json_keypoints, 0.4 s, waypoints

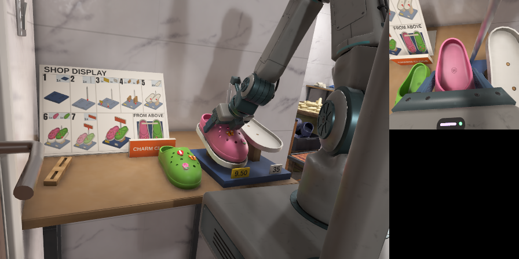R 526 18 929, 73 5 -69, 8 -100 1, 83. Camera -249 419 1159, 89 -36 -27, -35 -93 11
{"arm": {"points": [438.7, 11.2, 1010.9, 521.5, 68.8, 928.0, 530.2, -33.6, 929.3]}}

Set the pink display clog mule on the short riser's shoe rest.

{"arm": {"points": [440.4, 11.0, 1002.2, 523.6, 63.6, 919.4, 531.4, -28.9, 920.5]}}
